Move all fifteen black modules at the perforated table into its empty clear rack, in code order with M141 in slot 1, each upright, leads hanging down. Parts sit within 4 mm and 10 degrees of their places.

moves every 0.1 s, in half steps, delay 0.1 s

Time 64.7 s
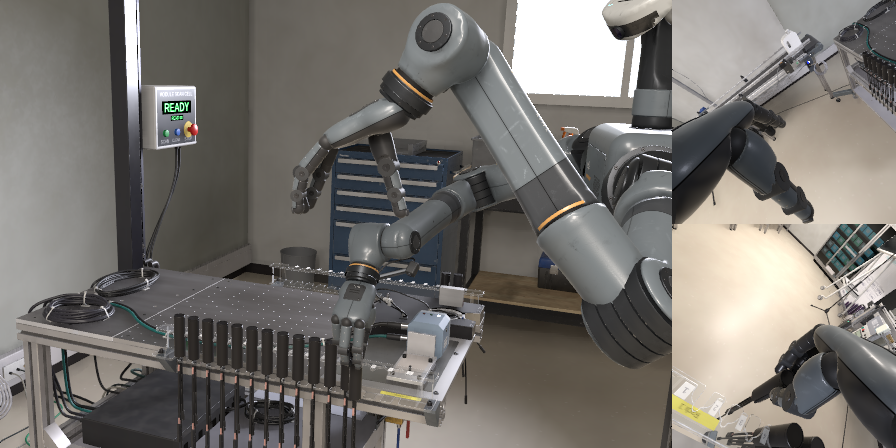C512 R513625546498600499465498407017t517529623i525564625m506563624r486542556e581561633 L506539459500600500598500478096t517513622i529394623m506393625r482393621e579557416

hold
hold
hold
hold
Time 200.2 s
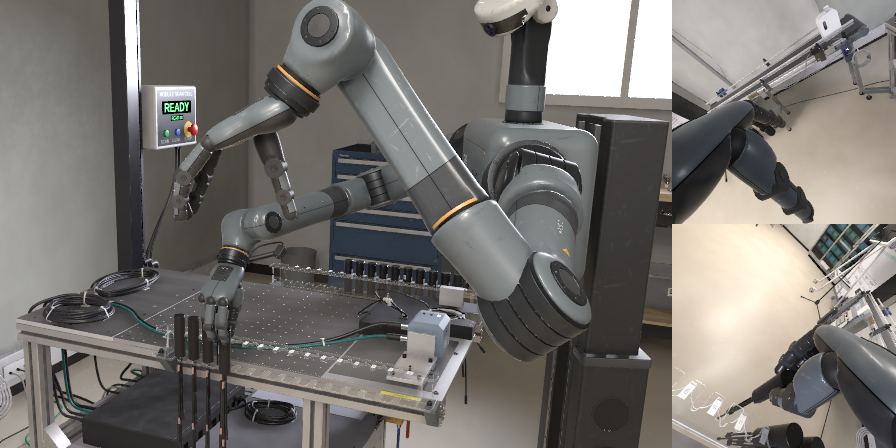C512 R448625570498600499465498406017t517528623i525563625m506562625r486543556e526564646 L473539447500600500600500497096t517513622i529394623m506393625r482393621e553557419

R500484497500502500500t503522493i499488496m500489496
R498466493499504502500
R496440489497506500500t502520493i499489496m500490495
R496420492497512500500t502520494m500490496
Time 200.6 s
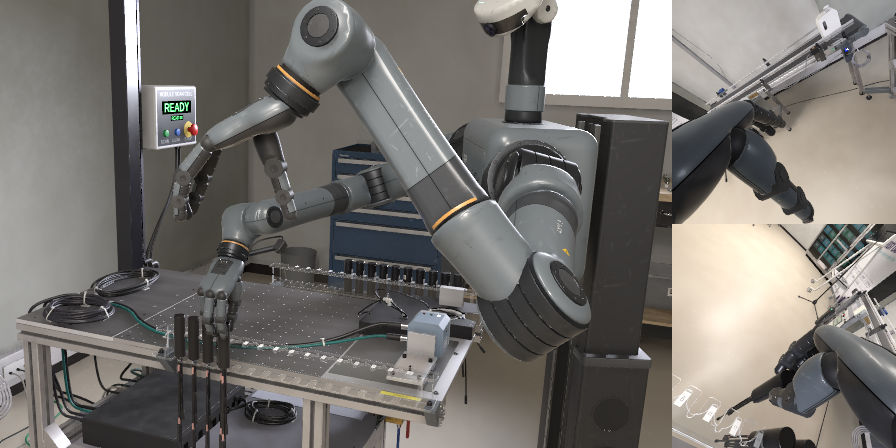C512 R448616568498600497461496408017t517528624i525563625m506562625r486543556e526562647 L473539447500600500600500497096t517513622i529394623m506393625r482393621e553557419

R498400493497520500500t502519494
R501392498498526499500t502521493m500490496e501454521
R502388501500530500500
R502390501500530500500
